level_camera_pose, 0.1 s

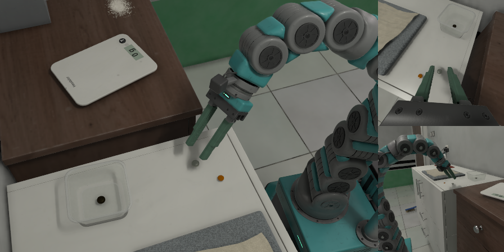R 22 691 500, -50 77 -39, -62 0 78, 33. Camera 1566, 0 78 63, 100 0 0
R506673375450577461438500578033

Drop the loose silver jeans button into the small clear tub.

R505674374
